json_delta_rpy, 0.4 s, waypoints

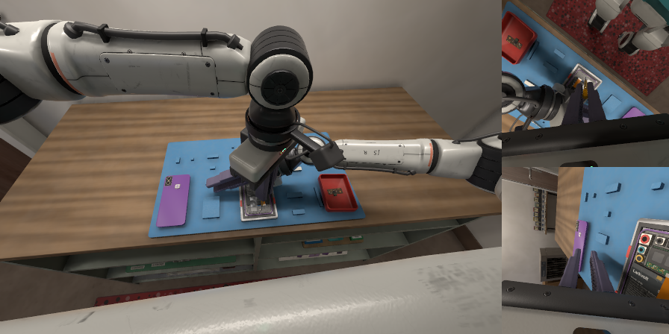R 407 52 55, 5 90 -44, -2 -44 -90, 20. L 330 -63 135, 0 0 -100, -69 73 0, 10. Base. Head -8 54. Camera 142 -10 493, 58 -8 -81, -13 -99 0

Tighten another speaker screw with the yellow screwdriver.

{"right": {"position": {"x": 0.1, "y": 0.0, "z": -0.1}}, "left": {"position": {"x": 0.9, "y": 2.0, "z": 0.2}, "rotation": {"roll": 0.1, "pitch": 0.1, "yaw": 55.4}, "grip": 0.00}, "base": {"forward": 0.0, "left": -0.1, "turn_left": 0.0}, "head": {"pan": -0.1, "tilt": 0.0}}
